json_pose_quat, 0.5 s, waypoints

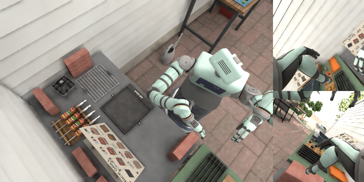R 513 19 320, -2 34 -94, 35 88 32, 72, tips 13 -3 105, 20 81 106, 6 81 105. L 503 133 514, 42 -6 -91, -89 16 -42, 72, tips 13 3 104, 20 -82 106, 5 -81 105. Base. Camera 900 -207 1295, -39 -17 -91, -52 85 6
{"right": {"position": [0.513, 0.019, 0.320], "rotation": [0.040, -0.173, -0.969, -0.170], "gripper": 0.072, "thumb": [0.013, -0.003, 0.105], "index": [0.020, 0.081, 0.106], "middle": [0.006, 0.081, 0.105]}, "left": {"position": [0.503, 0.133, 0.514], "rotation": [0.142, -0.628, 0.748, -0.162], "gripper": 0.072, "thumb": [0.013, 0.003, 0.104], "index": [0.020, -0.082, 0.106], "middle": [0.005, -0.081, 0.105]}, "base": [0.000, 0.000, 0.000]}

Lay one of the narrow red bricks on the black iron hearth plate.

{"right": {"position": [0.571, 0.029, 0.216], "rotation": [0.002, -0.127, -0.992, 0.001], "index": [0.020, 0.081, 0.105], "middle": [0.005, 0.082, 0.105]}, "left": {"position": [0.504, 0.134, 0.513]}}
